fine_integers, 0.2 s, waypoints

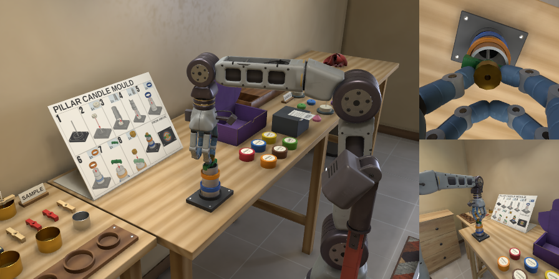R 671 134 141, 1 1 -100, -33 94 0, 19, tips 18 -18 146, 18 17 146, -18 5 142, -18 -5 142. Base. Camera 55 976 695, 52 -74 -43, -82 -58 0
67126,13414,14096,-5295,30892,65,1911,1785,-1830,14640,1842,1681,14592,-1842,536,14184,-1842,-524,14194,0,0,0

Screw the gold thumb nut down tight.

67122,12559,14196,2339,31285,158,434,1885,-30,13940,1842,-519,13592,-1842,-464,13684,-1842,376,13694,0,20,2
